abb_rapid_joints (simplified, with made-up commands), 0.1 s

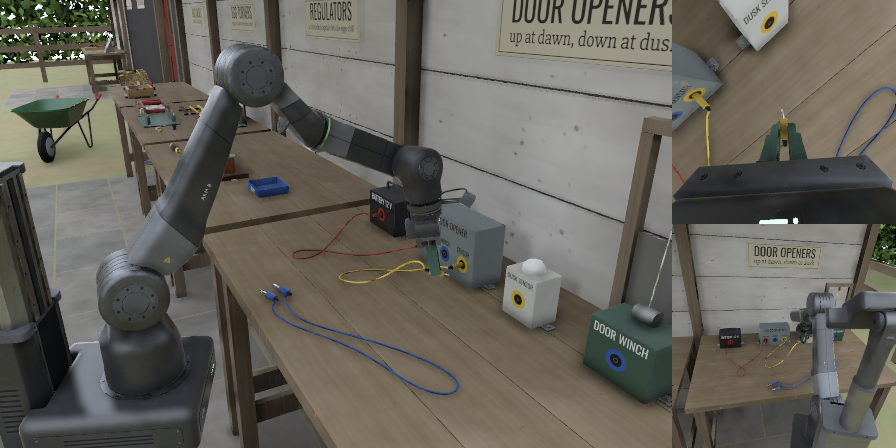R joints -20 41 74 -7 56 38, 646 118 119, 18 -4 -98, -25 -97 -1, 11. Torso joints 451. Base. Camera 365 -892 630, 7 93 -37, 100 -8 -2
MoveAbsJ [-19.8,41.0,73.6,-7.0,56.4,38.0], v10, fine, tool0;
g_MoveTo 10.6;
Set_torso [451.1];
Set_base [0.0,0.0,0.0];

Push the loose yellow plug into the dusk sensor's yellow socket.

MoveAbsJ [-15.5,43.9,72.2,-5.1,49.3,18.0], v300, fine, tool0;
g_MoveTo 0.3;
Set_base [0.1,0.0,0.0];
